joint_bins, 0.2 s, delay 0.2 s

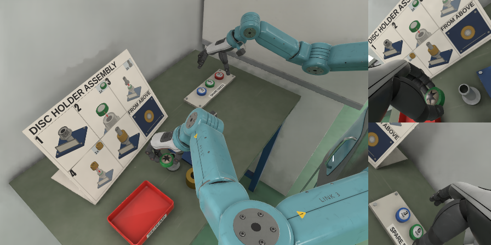R joints 61 9 -33 75 24 -82 18, 643 -105 982, 0 0 -100, 98 22 0, 96, tips 15 -12 123, 21 106 124, 4 106 125. L joints 103 63 -109 112 51 -66 80, 527 329 974, 0 0 -100, -95 -32 0, 35, tips 15 -22 124, 21 -72 125, 3 -72 125. Torso joints 324. Camera 232 637 1607, 40 -53 -75, -80 -60 0

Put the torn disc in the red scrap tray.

127 128 128 129 128 128 128 255 128 128 128 128 128 128 128 128 128 124 140 126 118 125 133 127 54 128 128 128 128 128 128 128 128 128 129
